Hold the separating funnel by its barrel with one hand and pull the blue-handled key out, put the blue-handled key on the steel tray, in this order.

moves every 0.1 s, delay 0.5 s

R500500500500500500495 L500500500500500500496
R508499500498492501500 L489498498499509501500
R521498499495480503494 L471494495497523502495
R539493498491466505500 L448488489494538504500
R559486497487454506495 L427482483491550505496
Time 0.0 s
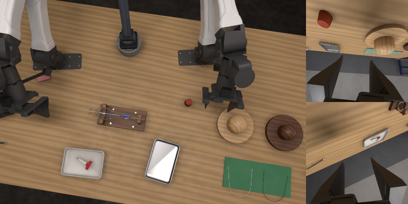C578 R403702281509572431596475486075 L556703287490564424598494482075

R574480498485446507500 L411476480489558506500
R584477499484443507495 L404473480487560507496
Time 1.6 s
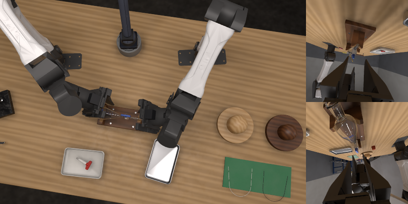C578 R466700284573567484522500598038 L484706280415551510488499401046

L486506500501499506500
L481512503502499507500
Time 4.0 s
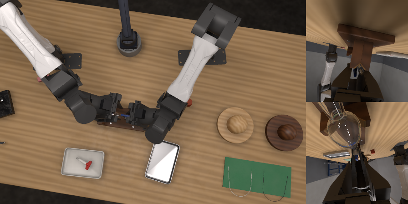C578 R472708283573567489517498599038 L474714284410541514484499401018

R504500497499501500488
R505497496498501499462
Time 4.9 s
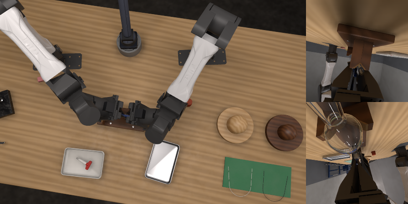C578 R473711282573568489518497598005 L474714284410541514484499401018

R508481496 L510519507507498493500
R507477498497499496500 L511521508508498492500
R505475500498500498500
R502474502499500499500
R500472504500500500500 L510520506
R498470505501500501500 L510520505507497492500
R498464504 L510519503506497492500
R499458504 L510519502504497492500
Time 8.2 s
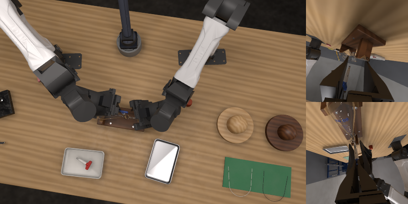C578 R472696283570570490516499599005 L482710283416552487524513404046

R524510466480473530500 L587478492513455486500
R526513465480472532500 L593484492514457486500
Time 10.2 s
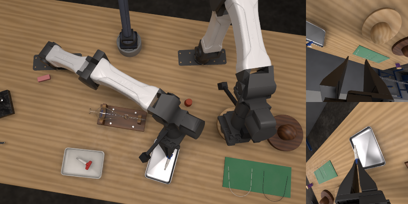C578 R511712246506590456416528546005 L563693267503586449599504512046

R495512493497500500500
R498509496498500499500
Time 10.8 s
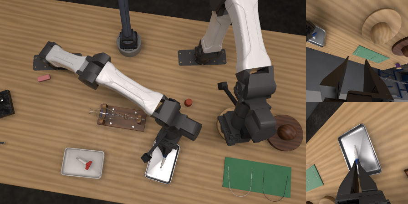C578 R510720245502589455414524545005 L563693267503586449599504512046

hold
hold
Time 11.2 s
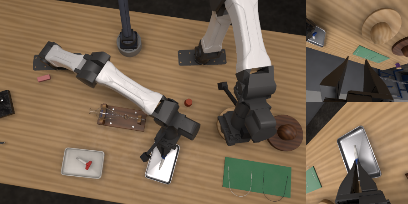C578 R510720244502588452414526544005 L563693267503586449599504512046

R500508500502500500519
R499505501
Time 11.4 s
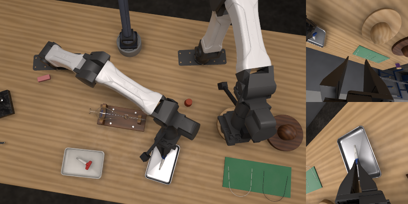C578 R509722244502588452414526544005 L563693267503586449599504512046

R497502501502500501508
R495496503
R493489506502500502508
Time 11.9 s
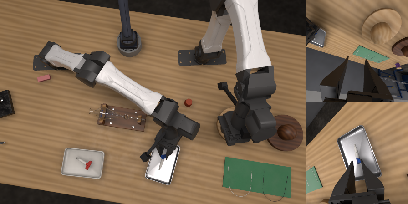C578 R509722245502588453414525544024 L563693267503586449599504512046

R488450518500501500500
R485437522499502499500
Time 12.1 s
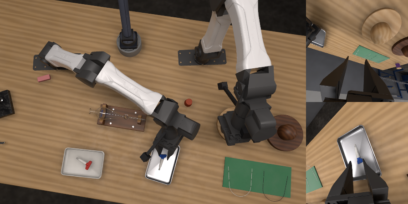C578 R509722245502588453414525544032 L563693267503586449599504512046

R483428526498501498500
R479427529497501498500
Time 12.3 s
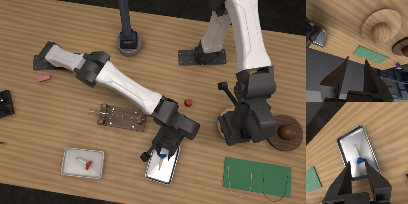C578 R508722245501588453414525544040 L563693267503586449599504512046

R475439528
R474454525499501501500
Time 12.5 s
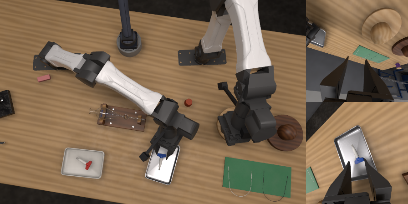C578 R507723246498589455413521544040 L563693267503586449599504512046

R479472518499501502500
R485485511
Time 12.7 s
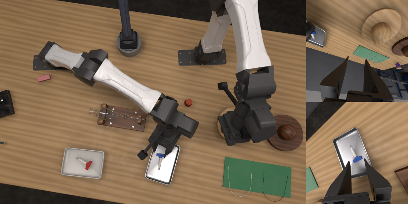C578 R505718248497590456413520545040 L563693267503586449599504512046

hold
hold
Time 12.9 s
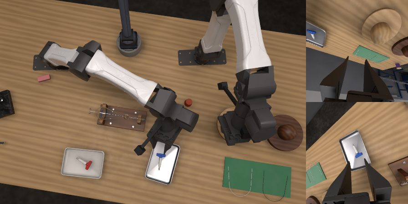C578 R504707252500589454414524545040 L563693267503586449599504512046

hold
hold
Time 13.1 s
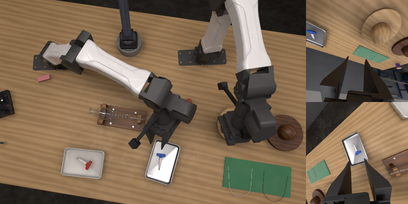C578 R501699255501588453414525544040 L563693267503586449599504512046

hold
hold
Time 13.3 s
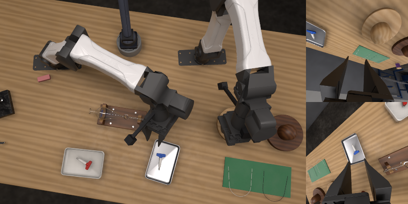C578 R499696257501588453414524544040 L563693267503586449599504512046

hold
hold
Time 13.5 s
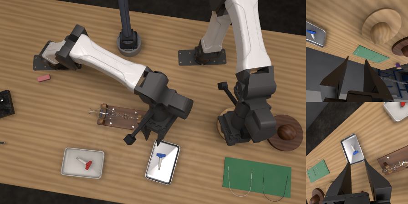C578 R498696257500589454414523545040 L563693267503586449599504512046

hold
hold
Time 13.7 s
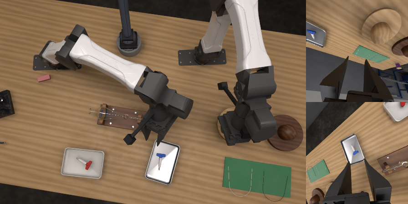C578 R498696257500589453414523545040 L563693267503586449599504512046

hold
hold
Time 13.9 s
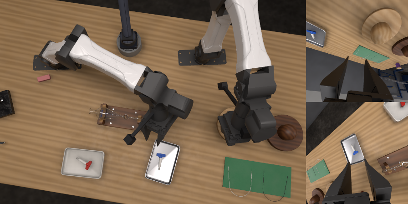C578 R498696257500589453414523545040 L563693267503586449599504512046

hold
hold
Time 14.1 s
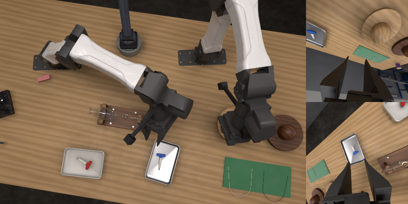C578 R498696257500589453414523545040 L563693267503586449599504512046

hold
hold
hold
hold
hold
hold
hold
hold
L503499499
done
